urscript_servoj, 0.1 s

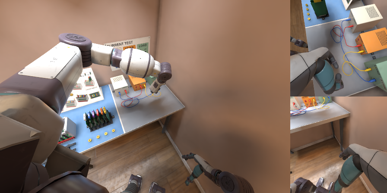R joints -30 13 10 134 40 -80 13, 230 -201 -22, -35 45 -82, 93 4 -37, 119, tips 21 -14 152, 30 130 154, 6 130 154. L joints 94 34 -108 102 -111 75 42, 694 101 155, 67 -21 -71, 55 -51 66, 9, tips 24 -37 133, 26 -80 135, 9 -54 93. Torso joints 569. Base. Head 19 49. Camera 100 25 723, 62 21 -76, 32 -95 0
servoj([-0.5214, 0.2348, 0.1830, 2.3377, 0.6923, -1.4048, 0.2255]) # right
rq_move(0) # right
set_thumb([0.021, -0.014, 0.152]) # right
set_index([0.030, 0.130, 0.154]) # right
set_middle([0.006, 0.130, 0.154]) # right
servoj([1.6454, 0.5873, -1.8853, 1.7773, -1.9321, 1.3171, 0.7358]) # left
rq_move(235) # left
set_thumb([0.024, -0.037, 0.133]) # left
set_index([0.026, -0.080, 0.135]) # left
set_middle([0.009, -0.054, 0.093]) # left
set_torso([0.569])
set_base([0.000, 0.000, 0.0000])
set_head([0.3229, 0.8602])

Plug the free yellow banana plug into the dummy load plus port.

servoj([-0.5199, 0.2352, 0.1824, 2.3380, 0.6910, -1.4057, 0.2262]) # right
set_middle([0.006, 0.130, 0.155]) # right
servoj([1.6570, 0.5837, -1.8747, 1.8205, -1.9189, 1.3481, 0.7695]) # left
set_middle([0.008, -0.054, 0.092]) # left
set_base([0.000, 0.000, -0.0002])
